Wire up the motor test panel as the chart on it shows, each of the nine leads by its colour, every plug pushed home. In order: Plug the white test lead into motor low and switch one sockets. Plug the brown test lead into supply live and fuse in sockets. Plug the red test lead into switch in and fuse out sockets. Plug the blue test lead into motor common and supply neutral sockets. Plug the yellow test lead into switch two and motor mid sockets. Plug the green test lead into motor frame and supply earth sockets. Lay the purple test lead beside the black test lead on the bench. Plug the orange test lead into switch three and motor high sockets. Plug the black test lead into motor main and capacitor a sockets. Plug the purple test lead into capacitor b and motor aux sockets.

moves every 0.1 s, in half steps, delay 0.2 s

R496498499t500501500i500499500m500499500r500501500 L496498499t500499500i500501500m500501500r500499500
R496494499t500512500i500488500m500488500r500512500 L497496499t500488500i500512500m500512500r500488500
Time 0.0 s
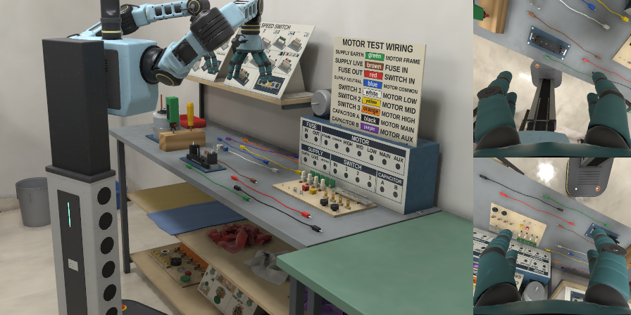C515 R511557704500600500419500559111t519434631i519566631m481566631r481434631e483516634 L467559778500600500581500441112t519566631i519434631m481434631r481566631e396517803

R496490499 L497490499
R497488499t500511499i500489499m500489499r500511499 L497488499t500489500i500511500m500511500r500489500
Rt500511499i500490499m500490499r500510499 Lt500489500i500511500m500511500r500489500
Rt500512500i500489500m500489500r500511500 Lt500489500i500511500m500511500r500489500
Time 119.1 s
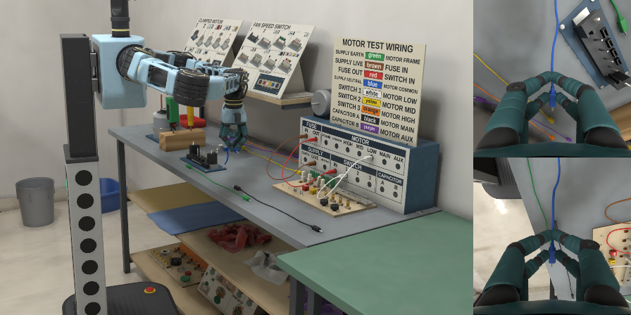C515 R499616717500600500593500536000t518496629i519505630m481511631r481489631e469557647 L499623792500600500402500521000t518503631i519494632m481490631r481511631e444563846

R505432630499408498500 L484450544501572502500
R505432630500408500500 L486448543501570502500e481468530
R506432630500408500500 L486450543501570502500
R506432630502408499500 L486450543501570502500
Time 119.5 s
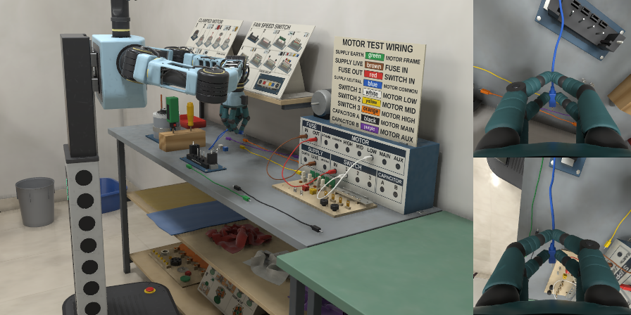C515 R500605738500600500564500577000t518496629i519505630m481511631r481489631e483557664 L497614799501600500418500558000t518503631i519494632m481490631r481511631e441559852

R506432628502408499500 L485452541501570502500
R504436622502412499500 L487452541500568500500
R503444603502424499500 L487458534500558500500
R502456582502440499500 L491466527500546500500
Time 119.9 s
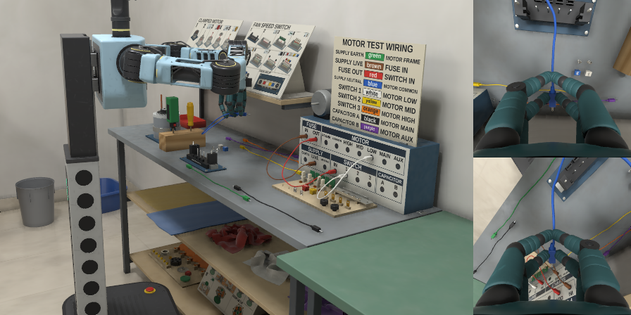C515 R502594759499600499516501599000t518496629i519505630m481511631r481489631e491553685 L495606806500600500447500585000t518503631i519494632m481490631r481511631e437554857

R501472551501464497500 L493480515501528502500
R500486523501482497500 L496490506
hold
hold
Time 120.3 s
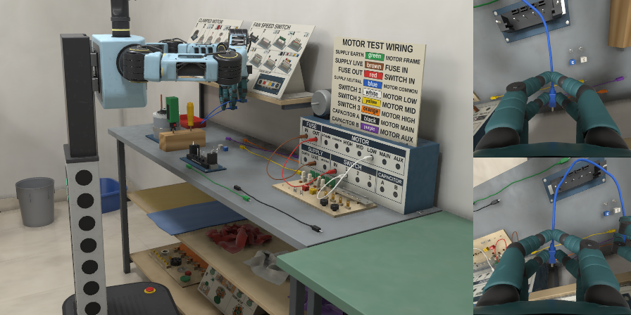C515 R502586775499600499479501598000t518496629i519505630m481511631r481489631e492549701 L493600812500600500474500597000t518503631i519494632m481490631r481511631e434552860

R499500496502500499500
hold
R497500499
B501496501
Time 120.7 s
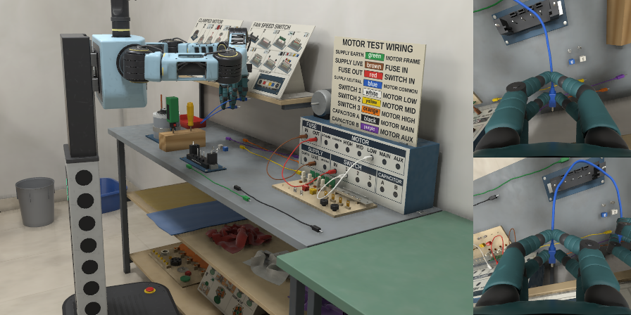C515 R503585776500600499476501597000t518496629i519505630m481511631r481489631e492548702 L493600812499600500476500597000t518503631i519494632m481490631r481511631e434551860

R497498499 B503485504
B505469509
B508455513
B509448515
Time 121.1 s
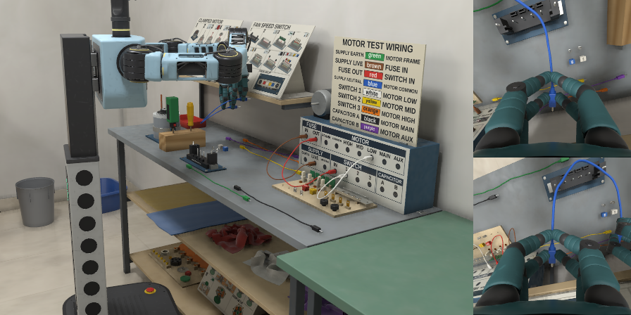C515 R503585775500600499476501597000t518496629i519505630m481511631r481489631e494548700 L494600811500600500475500597000t518503631i519494632m481490631r481511631e435551858

B509448514
B508455513
B506467510
B503483505
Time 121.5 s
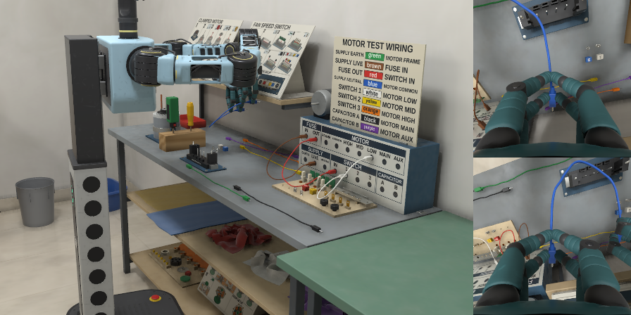C515 R513586760500600500472500596000t518496629i519505630m481511631r481489631e505548686 L502600795499600500472499596000t518503631i519494632m481490631r481511631e440551842

hold
hold
B500500500
B500498501
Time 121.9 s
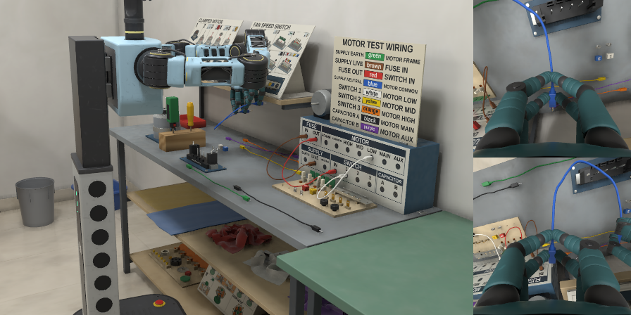C515 R516586754500600500470500595000t518496629i519505630m481511631r481489631e510548681 L505600790499600500470500595000t518503631i519494632m481490631r481511631e442551835

B500497501
B501496501
B501496501
B501495501
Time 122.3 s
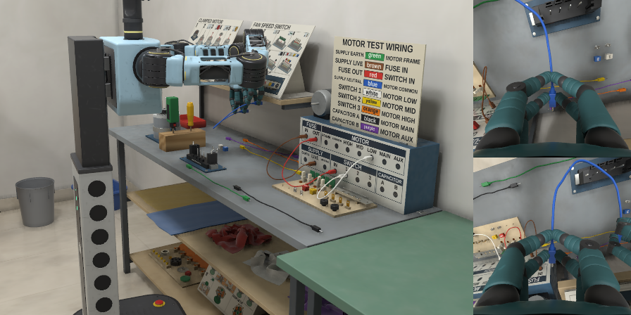C515 R516585755500600500470500595000t518496629i519505630m481511631r481489631e510548681 L505600790499600500470500595000t518503631i519494632m481490631r481511631e442551834

B501495501
B501494502
B501494502
B501493502
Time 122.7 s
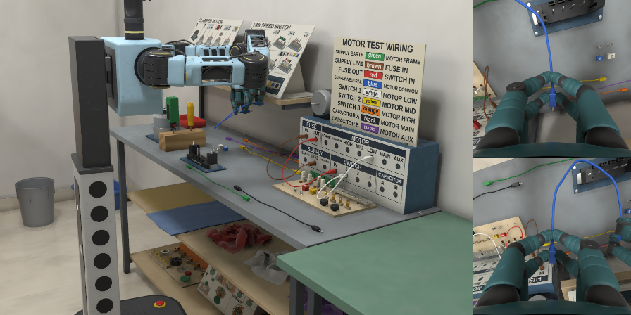C515 R517585754500600500470500595000t518496629i519505630m481511631r481489631e512548679 L505600789499600500469500595000t518503631i519494632m481490631r481511631e443551833

B501492502
B501492502
B502492503
B502491503
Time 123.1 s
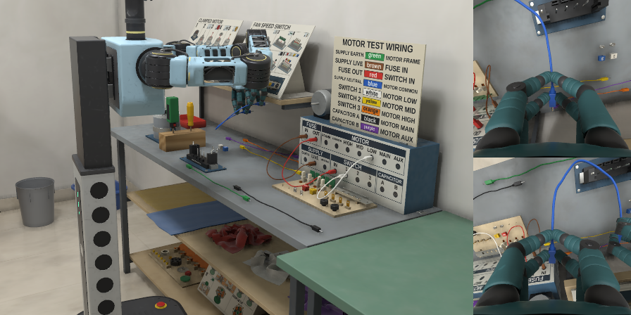C515 R518585752500600500469500595000t518496629i519505630m481511631r481489631e513548677 L506600787499600500469500595000t518503631i519494632m481490631r481511631e444551831

B502490503
B501490502
B501490503
B502490503
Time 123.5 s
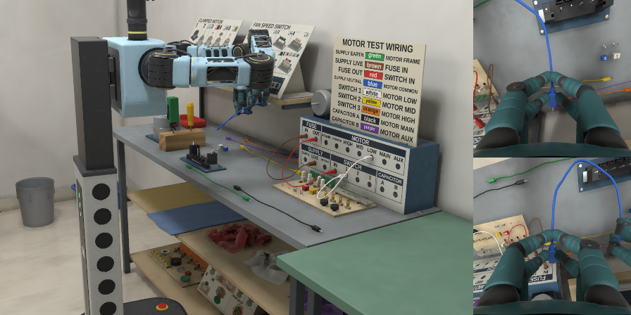C515 R520586749500600500468500595000t518496629i519505630m481511631r481489631e516548675 L508600785499600500468500595000t518503631i519494632m481490631r481511631e445551828

B502490503
B502489503
B502489503
B502489503
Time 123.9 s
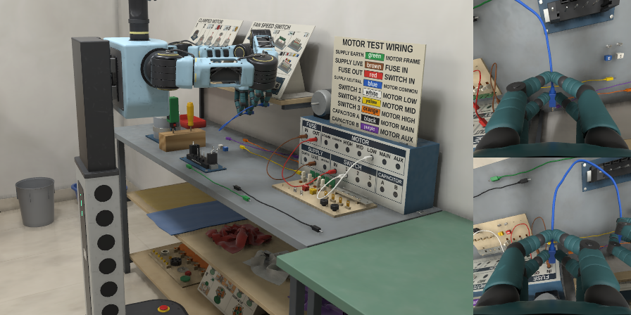C515 R522585747500600500468500595000t518496629i519505630m481511631r481489631e518548672 L510600782499600500467500594000t518503631i519494632m481490631r481511631e446551824

B502489503
B502488503
B502488503
B502489503
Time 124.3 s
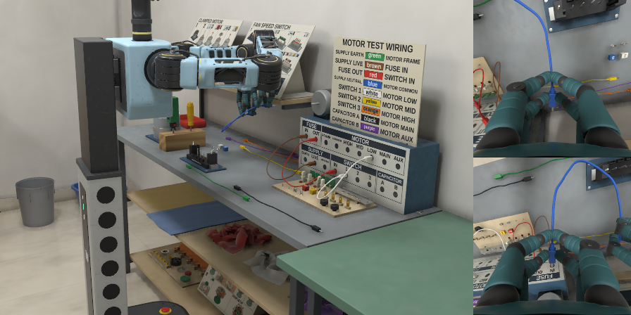C515 R524585744500600500467500594000t518496629i519505630m481511631r481489631e521548669 L512600779499600500466500594000t518503631i519494632m481490631r481511631e448551821

B502489504
B502489504
B501489503
B501489503
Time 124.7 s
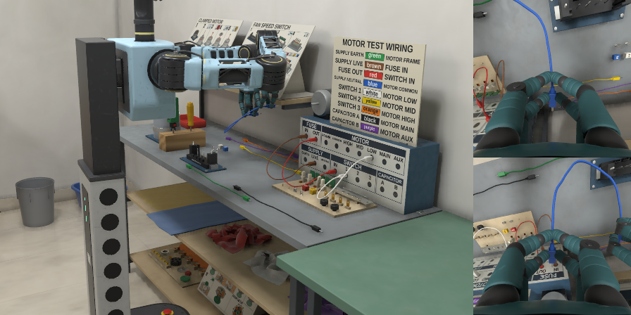C515 R526585741500600500466500594000t518496629i519505630m481511631r481489631e524548666 L514600776499600500466500594000t518503631i519494632m481490631r481511631e450551817

B502489503
B502489503
B502490503
B502490503
